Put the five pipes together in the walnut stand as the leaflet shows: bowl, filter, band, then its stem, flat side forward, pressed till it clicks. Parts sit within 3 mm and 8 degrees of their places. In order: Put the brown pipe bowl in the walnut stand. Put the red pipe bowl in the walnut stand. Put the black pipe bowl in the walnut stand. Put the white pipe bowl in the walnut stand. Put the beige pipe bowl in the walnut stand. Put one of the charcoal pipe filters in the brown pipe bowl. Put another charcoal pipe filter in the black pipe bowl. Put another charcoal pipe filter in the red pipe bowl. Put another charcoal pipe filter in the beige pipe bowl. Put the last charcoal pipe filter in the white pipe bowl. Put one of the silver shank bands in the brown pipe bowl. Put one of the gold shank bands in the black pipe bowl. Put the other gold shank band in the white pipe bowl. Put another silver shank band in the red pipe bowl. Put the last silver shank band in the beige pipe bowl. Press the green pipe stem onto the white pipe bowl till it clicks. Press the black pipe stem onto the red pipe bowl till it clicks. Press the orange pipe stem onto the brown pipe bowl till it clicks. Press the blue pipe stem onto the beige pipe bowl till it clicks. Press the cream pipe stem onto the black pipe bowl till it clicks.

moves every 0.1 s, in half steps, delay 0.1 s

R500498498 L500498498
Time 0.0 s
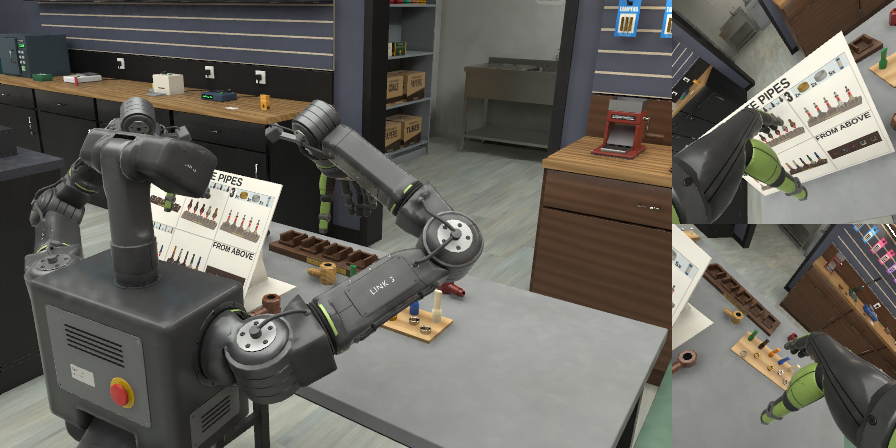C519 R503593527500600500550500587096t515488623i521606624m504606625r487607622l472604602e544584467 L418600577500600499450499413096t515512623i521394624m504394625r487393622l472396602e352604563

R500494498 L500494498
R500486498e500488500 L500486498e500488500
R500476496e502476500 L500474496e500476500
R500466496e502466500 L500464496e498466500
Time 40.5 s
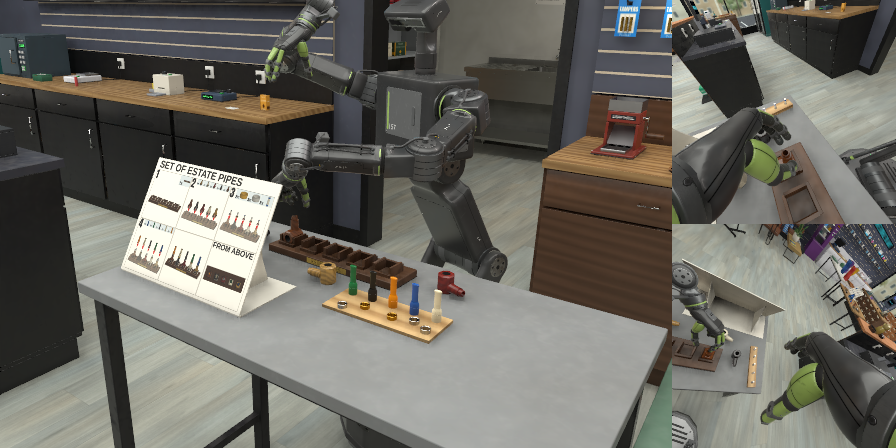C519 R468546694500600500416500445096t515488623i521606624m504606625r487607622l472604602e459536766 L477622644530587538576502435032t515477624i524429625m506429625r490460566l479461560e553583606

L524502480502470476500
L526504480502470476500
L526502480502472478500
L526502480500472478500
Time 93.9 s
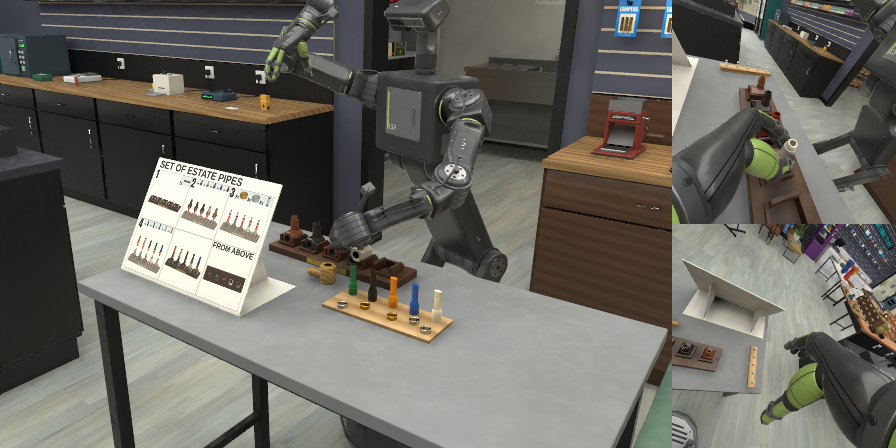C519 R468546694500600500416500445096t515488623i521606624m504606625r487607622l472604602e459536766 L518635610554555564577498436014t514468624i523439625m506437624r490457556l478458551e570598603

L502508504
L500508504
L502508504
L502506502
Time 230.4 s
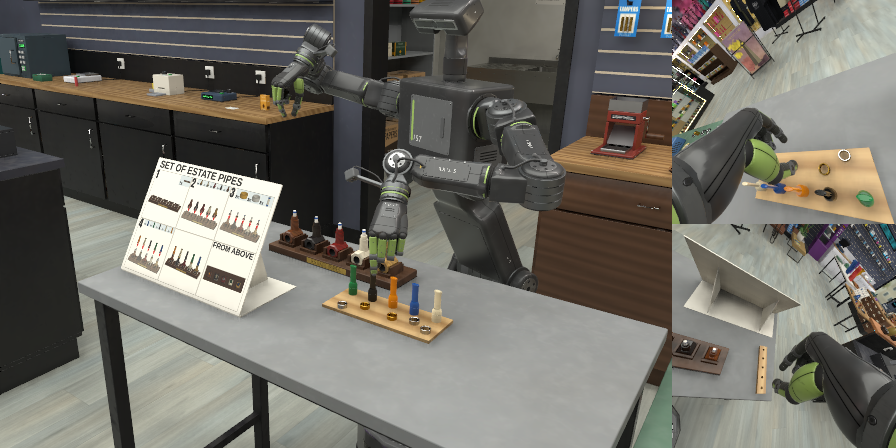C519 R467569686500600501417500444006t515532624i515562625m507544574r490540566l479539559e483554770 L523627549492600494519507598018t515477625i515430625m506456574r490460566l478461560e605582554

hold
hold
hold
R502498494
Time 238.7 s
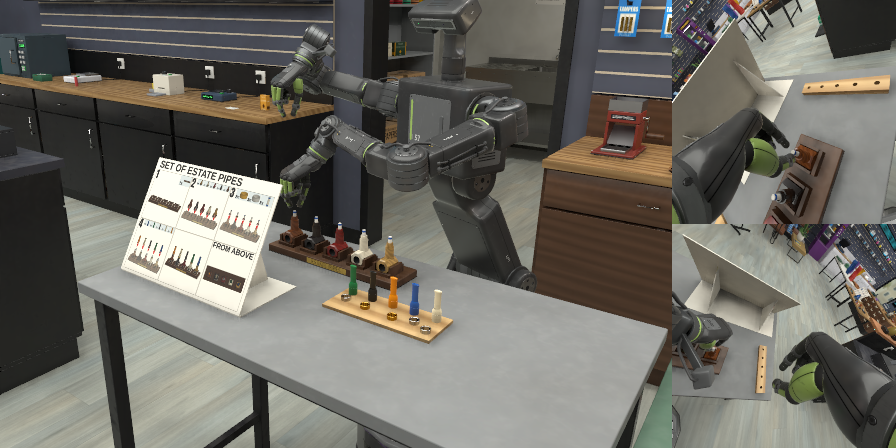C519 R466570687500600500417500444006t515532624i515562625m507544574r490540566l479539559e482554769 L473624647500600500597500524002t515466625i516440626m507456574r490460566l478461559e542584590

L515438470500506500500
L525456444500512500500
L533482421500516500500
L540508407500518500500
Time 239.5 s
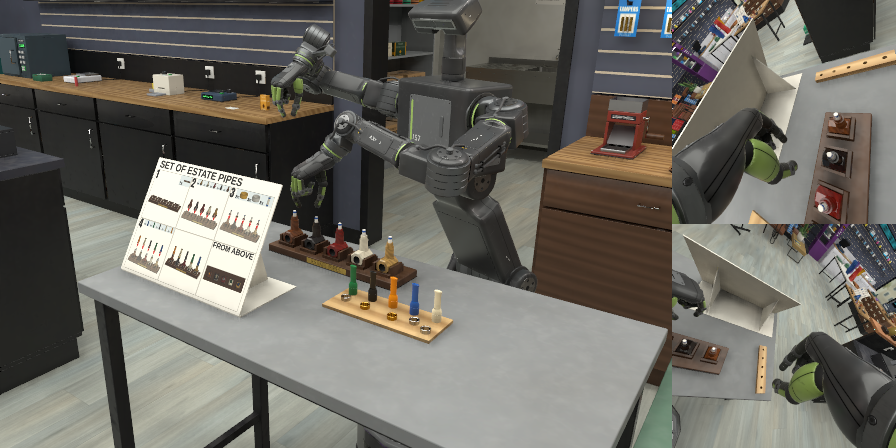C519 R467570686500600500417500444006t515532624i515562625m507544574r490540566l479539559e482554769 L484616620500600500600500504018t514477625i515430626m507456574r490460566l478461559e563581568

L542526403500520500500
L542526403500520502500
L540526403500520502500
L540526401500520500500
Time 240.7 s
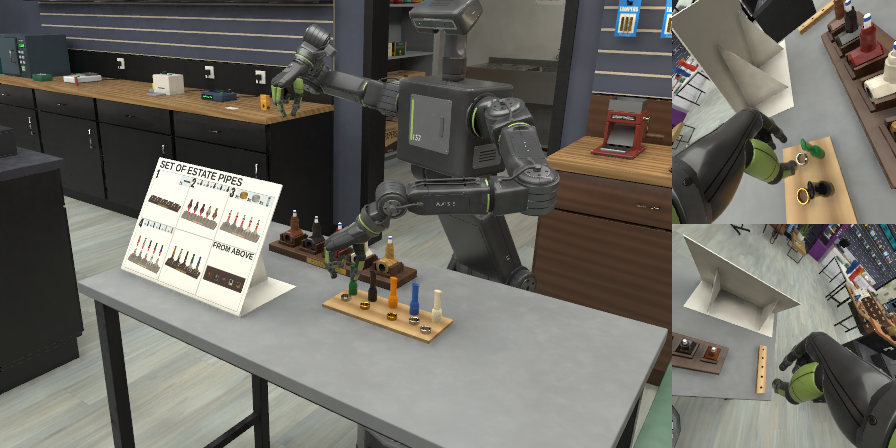C519 R467570686500600500417500444006t515532624i515562625m507544574r490540566l479539559e482554769 L507643565499600500594501466018t514477625i515430626m507456574r490460566l478461559e603587556

L502514502
hold
L502498500
hold
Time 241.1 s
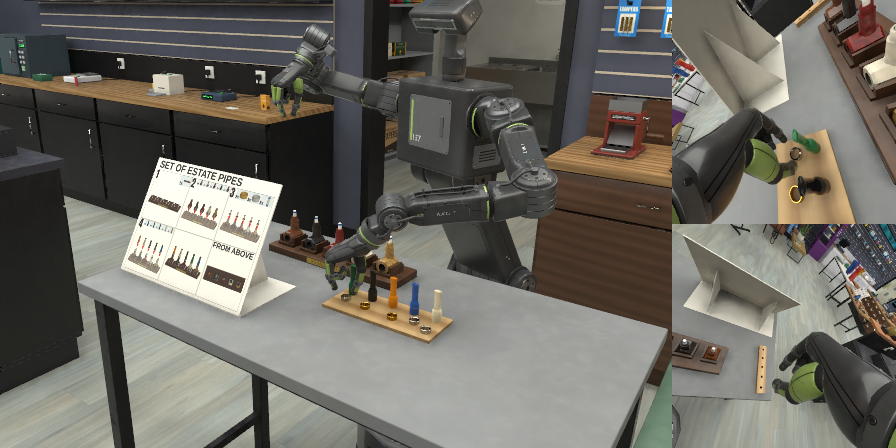C519 R467570687500600500417500444006t515532624i515562625m507544574r490540566l479539559e482554769 L507647565499600500594501466018t514477625i515430626m507456574r490460566l478461559e603588556

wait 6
L500498502
hold
L502498502
hold
hold
L506502502500502500500
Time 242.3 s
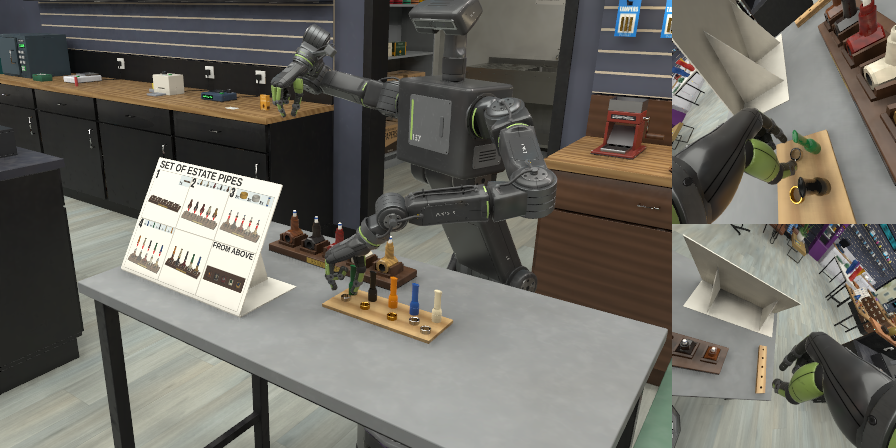C519 R467570686500600500417500444006t515532624i515562625m507544574r490540566l479539559e482554769 L506647565499600500594501466018t514477625i515430626m507456574r490460566l478461559e603588556

L510506504500504498500
L508510504
L504514502
L502514500
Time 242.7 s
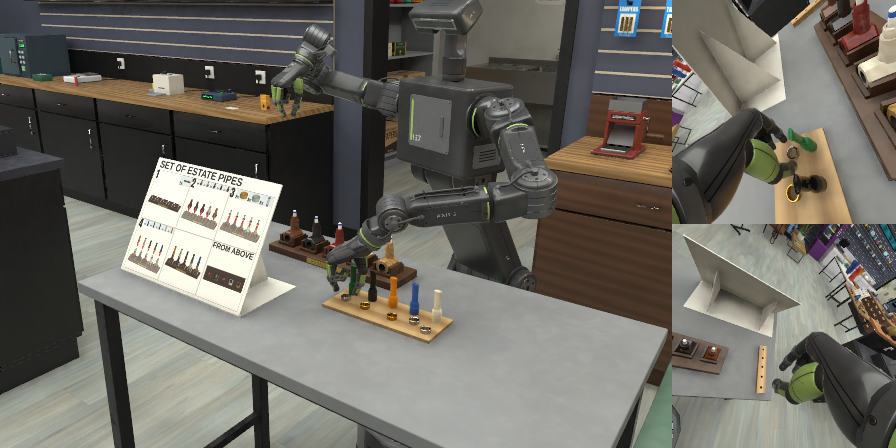C519 R467570686500600500417500444006t515532624i515562625m507544574r490540566l479539559e482554769 L507648565500600500593500464018t514477625i515430626m507456574r490460566l478461559e603588556

L502514500t501497500i501502500
L500510502i500503500
L500504502t501498500
hold
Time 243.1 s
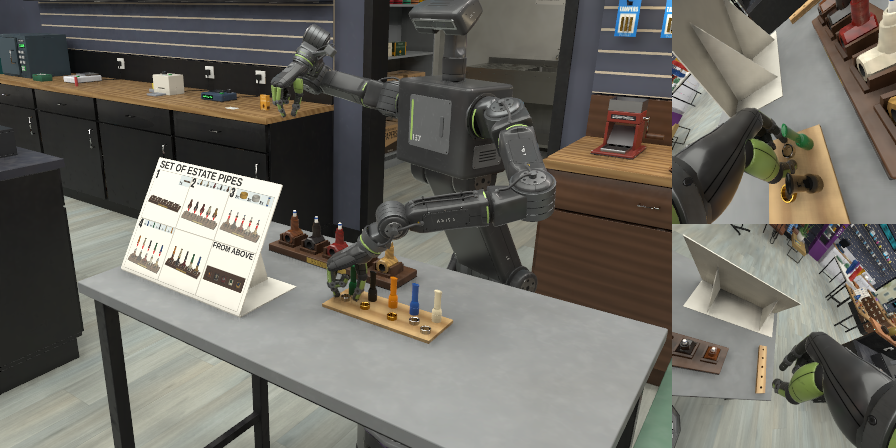C519 R467570686500600500417500444006t515532624i515562625m507544574r490540566l479539559e482554769 L507651565500600500593500464016t515475625i515431626m507456574r490460566l478461559e603590556

Lt500493500i500506500
hold
Li501507500
Lt500496499
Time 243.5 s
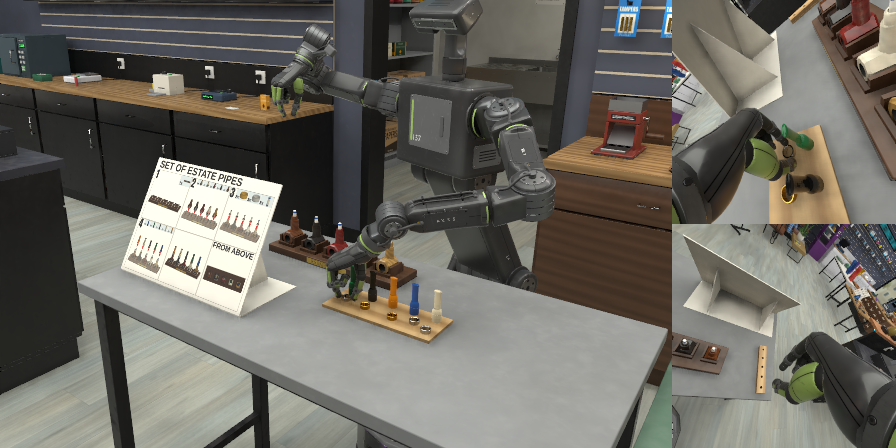C519 R467570687500600500417500444006t515532624i515562625m507544574r490540566l479539559e482554769 L507651565500600500593500464010t515472625i515436626m507456574r490460566l478461559e603590556

Lt501493498i501506498m500500499r500500499
Lt501490497i501508497m500500497r500500497l501500497
hold
L504496502i501508498m500500497r500500497
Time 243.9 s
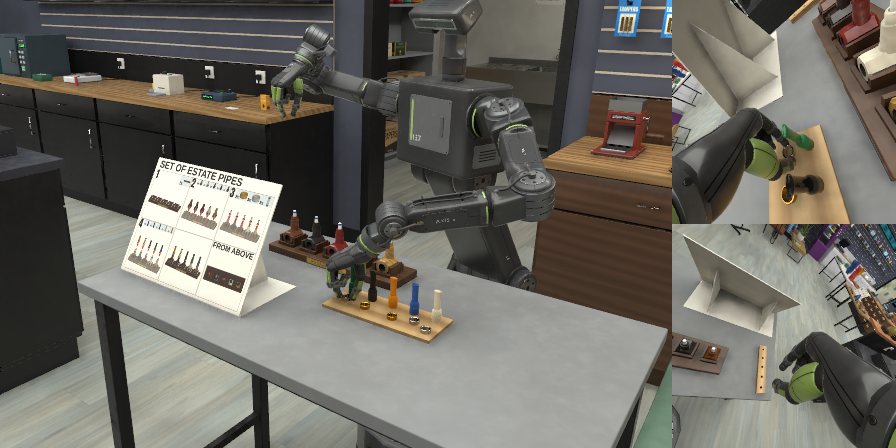C519 R467570686500600500417500444006t515532624i515562625m507544574r490540566l479539559e482554769 L507652565500600500593500464007t515470624i515438625m507456572r490460564l479461557e603590556

L502470502m500500497r500500497l501500497
L500440502m500500497
L500424504m500500497r500500497
L500422510500502500500m500500497r500499497l500499498
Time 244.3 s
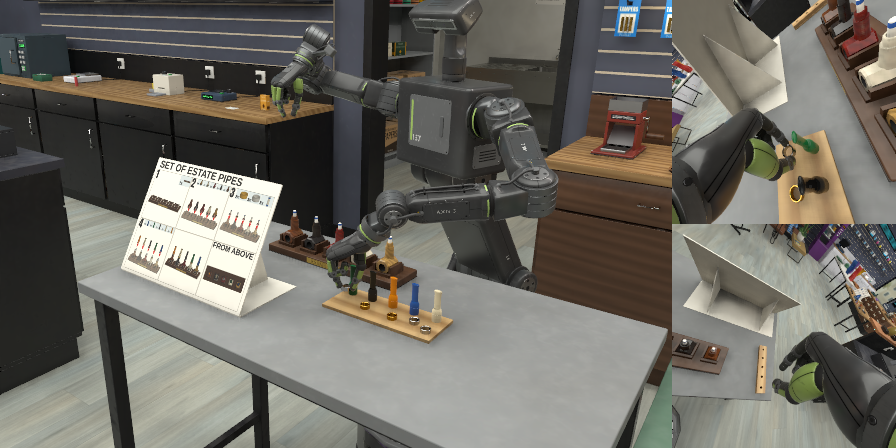C519 R467570686500600500417500444006t515532624i515562625m507544574r490540566l479539559e482554769 L507643566500600500593500464007t515469624i515438626m507456569r490460561l479461555e603587556

L494420520500504500500
L485420534500506500500m500500497
L477432558500508498500e464474497
L469446579500512498500r500499499l500499499
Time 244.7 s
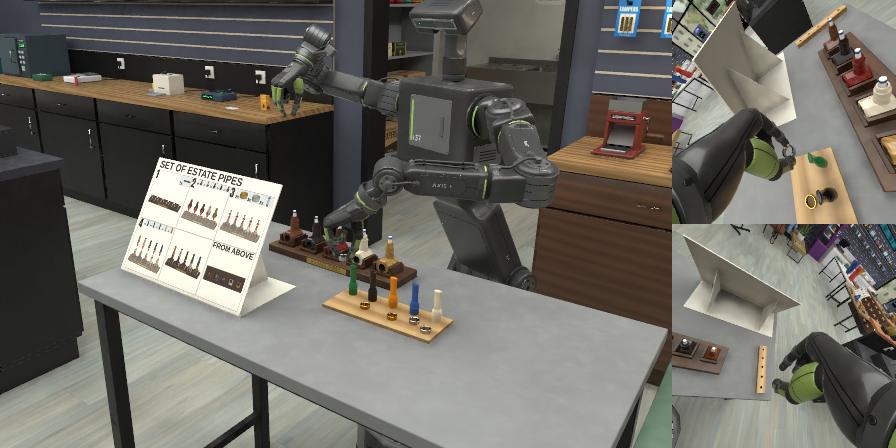C519 R467570686500600500417500444006t515532624i515562625m507544574r490540566l479539559e482554769 L505627571500600500592500461007t515469624i515438626m507456566r490459558l479460553e602582554

L464462593500514500500
L460474599500516500500
L460480599500516500500
L462480597502514500500
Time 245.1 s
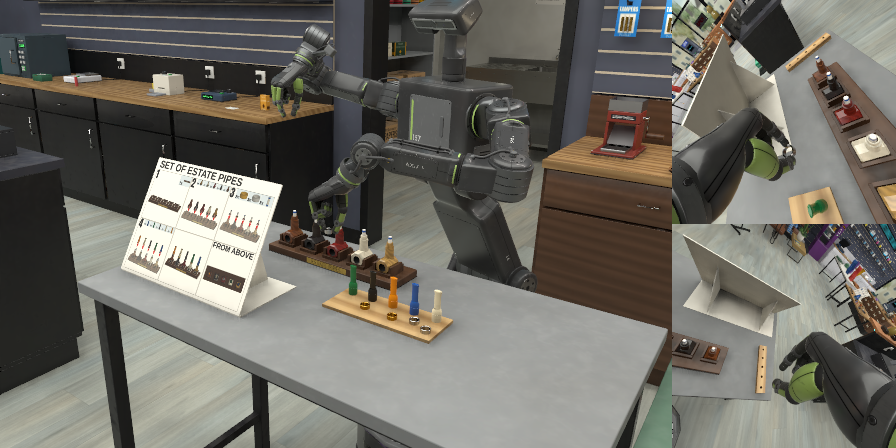C519 R466570687500600500417500444006t515532624i515562625m507544574r490540566l479539559e482554769 L495619594501600499586499450007t515469624i515438626m507456565r490458558l479459552e585580557

L462478599502514500500e424490527
L462480599500516500500
L462480597500516500500
L462482597500514500500
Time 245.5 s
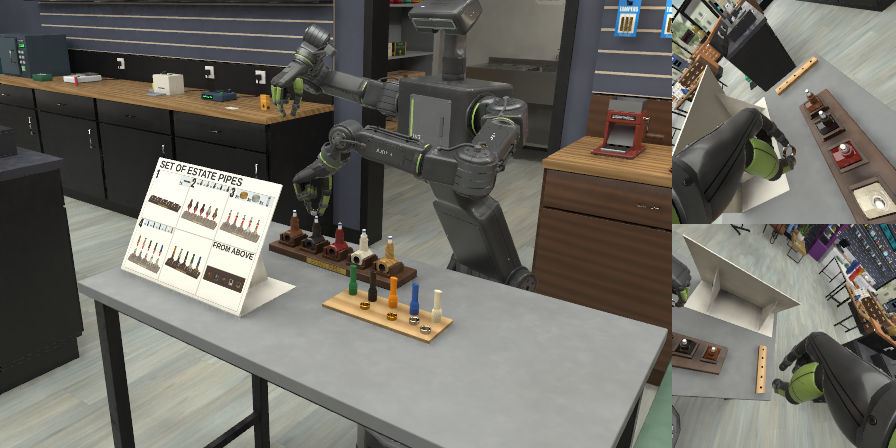C519 R466570687500600500417500444006t515532624i515562625m507544574r490540566l479539559e483554769 L487616613501600500581499441007t515469624i515438626m507456565r490458558l479459552e573578561

L462480597500514500500
L464484597500516500500
L464496593500516502500e433492557
L466510587500514502500
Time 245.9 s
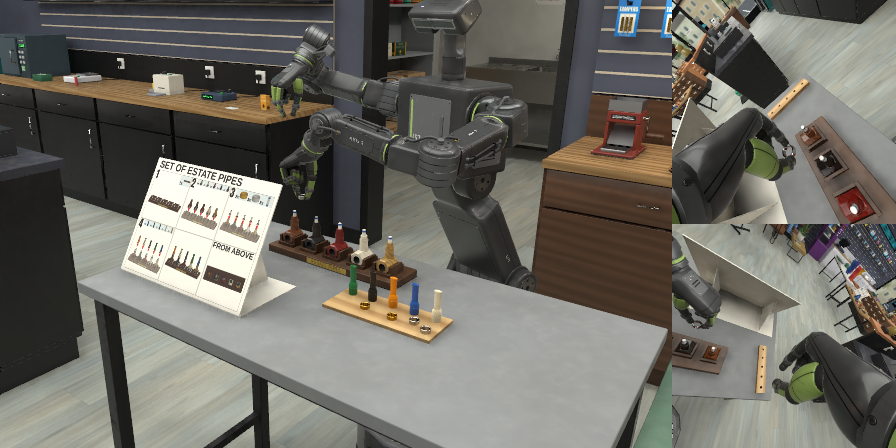C519 R466570687500600500417500444006t515532624i515562625m507544574r490540566l479539559e483554769 L478613635502600500573498432007t515469624i515438626m507456565r490458558l479459552e556577572

L477532566502510502500
L487552542502506500500
L496550516
L502532504
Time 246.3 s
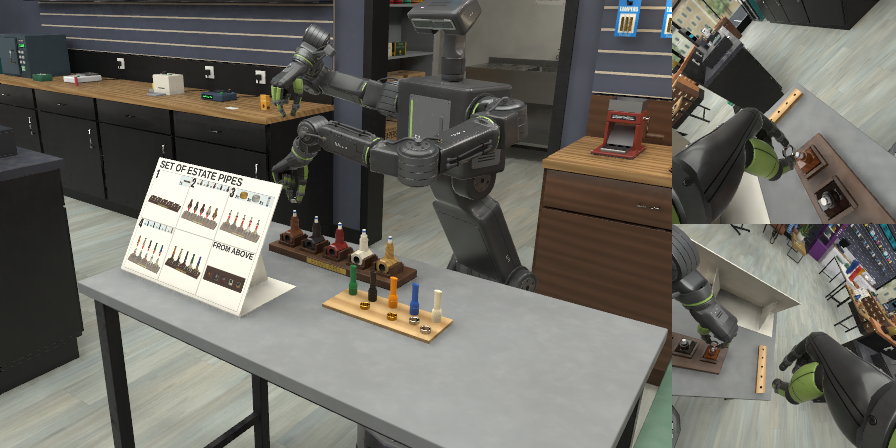C519 R466570687500600500417500444006t515532624i515562625m507544574r490540566l479539559e482554769 L473621648502600500569498427007t515469624i515438626m507456565r490458558l479459552e546580582

L504514498500500502500
hold
hold
L502498500
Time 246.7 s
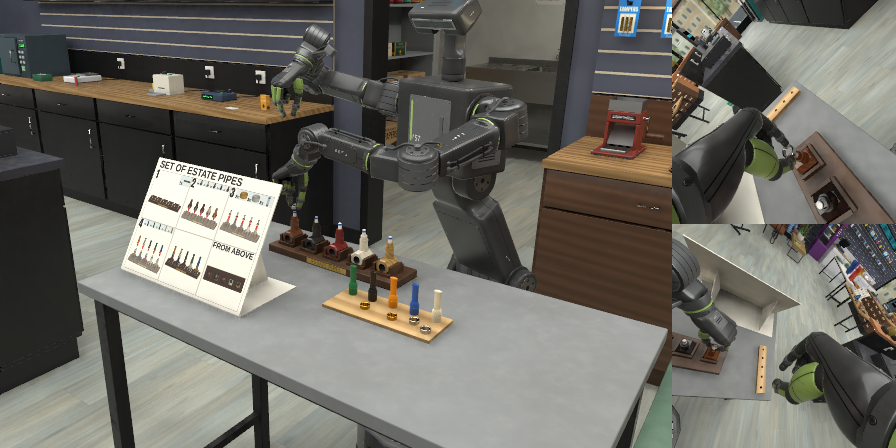C519 R466570687500600500417500444006t515532624i515562625m507544574r490540566l479539559e482554769 L473624648502600500569499427007t515469624i515438626m507456565r490458558l479459552e547582583

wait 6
L504498498
hold
hold
hold
L504500496502500502500
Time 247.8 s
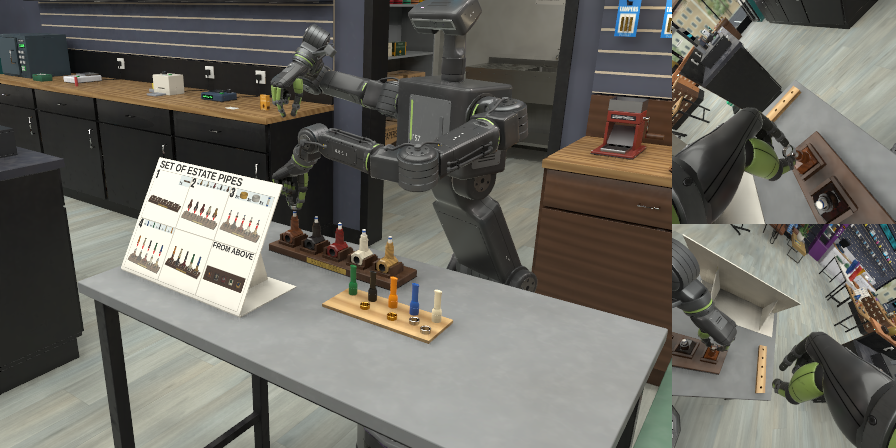C519 R466570687500600500417500444006t515532624i515562625m507544574r490540566l479539559e482554769 L473624647502600500569499427007t515469624i515438626m507456565r490458558l479459552e547582583

L502502494504500504500
L502504496
L504504500
L504510502t502493499i501509498
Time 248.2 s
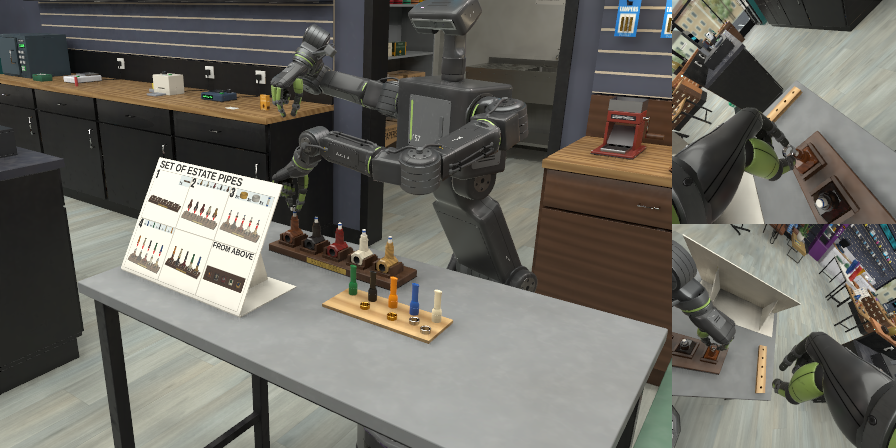C519 R466570687500600500417500444006t515532624i515562625m507544574r490540566l479539559e482554769 L473625647500600502569501427007t515469624i515438626m507456565r490458558l479459552e548584582

L504514500
L504516500
L502516498
L502516500
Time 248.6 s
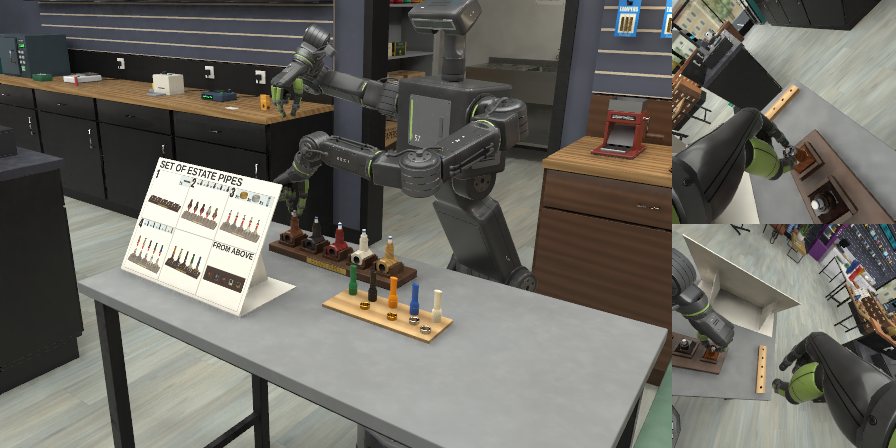C519 R466570687500600500417500444006t515532624i515562625m507544574r490540566l479539559e482554769 L473629647500600501569501427008t516470625i515439626m507456565r490458558l479459552e548585582

L504514500t500491497
L504512500
L502506500
L502500500
